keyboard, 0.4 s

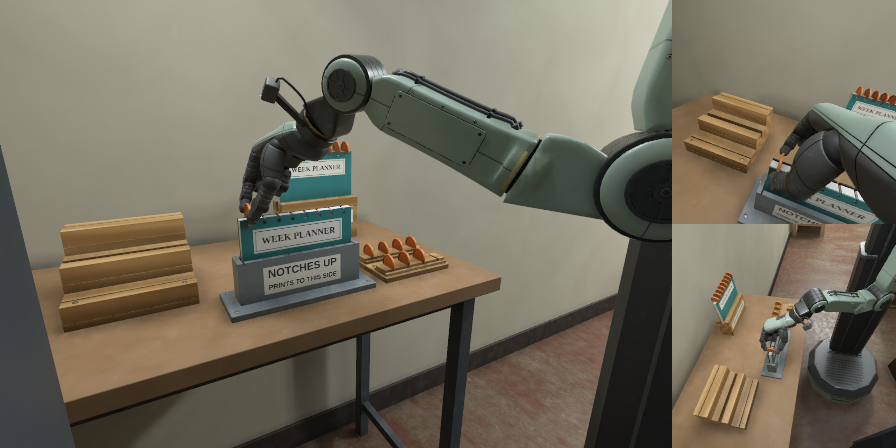R -143 136 590, -43 90 -9, -45 -12 88, 18, tips 20 30 148, 20 81 150, 8 54 76, -13 51 67. Base. Camera 1112, 0 27 96, 100 1 0

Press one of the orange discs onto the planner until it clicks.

> d1 f2 x15 thumb -1 2 0 index 1 -2 -1 ring 0 1 0
